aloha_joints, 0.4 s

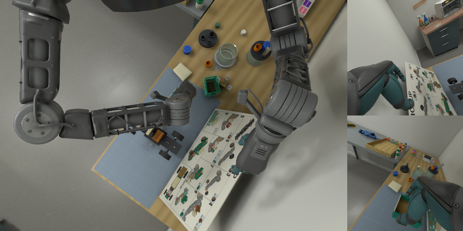R joints 71 29 -105 109 97 -61 -48, 277 -18 159, -10 -24 -97, -59 80 -13, 34, tips 15 12 124, 15 78 125, 6 45 63, -10 43 56. L joints 44 17 -30 111 39 -99 12, 537 67 406, 0 0 -100, -82 57 0, 35, tips 15 -12 124, 15 -81 125, 7 -44 74, -10 -40 66. Torso joints 581. Base. Camera 492 -100 1040, -16 5 -99, 28 96 1
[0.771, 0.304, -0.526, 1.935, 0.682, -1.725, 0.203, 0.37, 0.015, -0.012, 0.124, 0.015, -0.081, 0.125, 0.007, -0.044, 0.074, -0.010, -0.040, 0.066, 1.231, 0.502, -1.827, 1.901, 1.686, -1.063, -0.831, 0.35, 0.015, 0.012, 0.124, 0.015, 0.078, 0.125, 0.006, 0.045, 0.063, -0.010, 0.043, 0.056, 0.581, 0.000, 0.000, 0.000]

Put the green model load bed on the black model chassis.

[0.773, 0.304, -0.526, 1.935, 0.682, -1.727, 0.204, 0.37, 0.015, -0.012, 0.124, 0.015, -0.081, 0.125, 0.007, -0.044, 0.073, -0.010, -0.040, 0.066, 1.283, 0.615, -1.853, 2.049, 1.491, -0.905, -0.490, 0.20, 0.017, 0.041, 0.119, 0.018, 0.049, 0.118, 0.006, 0.045, 0.063, -0.010, 0.043, 0.056, 0.580, 0.000, 0.000, 0.000]
